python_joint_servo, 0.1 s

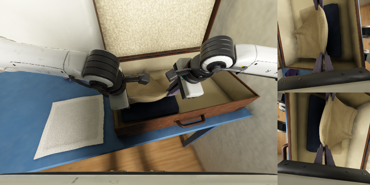R joints 90 49 -89 125 -107 79 -22, 446 -141 102, 33 13 -94, 93 14 34, 8. L joints 96 29 -96 126 -110 83 21, 411 55 100, 37 -7 -93, -91 -22 -35, 8. Torso joints 317. Base. Head 0 52. Camera 146 0 479, 62 0 -78, 0 -100 0
right.servo_j([1.567, 0.848, -1.554, 2.177, -1.863, 1.378, -0.380])
right.gripper.move(0.008)
left.servo_j([1.669, 0.502, -1.669, 2.194, -1.918, 1.455, 0.365])
left.gripper.move(0.008)
torso.move(0.317)
base.move(0.000, 0.000, 0.000)
head.move(0.001, 0.900)

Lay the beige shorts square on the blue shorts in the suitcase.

right.servo_j([1.537, 0.860, -1.572, 2.208, -1.883, 1.376, -0.360])
right.gripper.move(0.005)
left.servo_j([1.635, 0.499, -1.686, 2.219, -1.939, 1.444, 0.397])
left.gripper.move(0.005)
